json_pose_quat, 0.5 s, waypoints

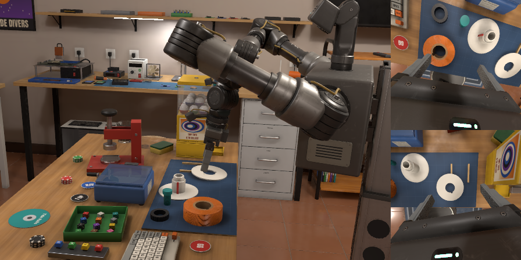R 490 -133 214, 36 11 -93, 48 -87 8, 110. L 407 173 173, 21 4 -98, 30 -95 2, 110. Camera -10 1337 643, 35 -89 -29, -93 -37 3
{"right": {"position": [0.490, -0.133, 0.214], "rotation": [0.007, -0.949, -0.252, -0.191], "gripper": 0.110}, "left": {"position": [0.407, 0.173, 0.173], "rotation": [0.006, -0.983, -0.152, -0.106], "gripper": 0.110}}

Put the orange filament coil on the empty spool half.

{"right": {"position": [0.490, -0.133, 0.213]}, "left": {"position": [0.361, 0.192, 0.082], "rotation": [0.036, -0.899, -0.429, -0.078]}}
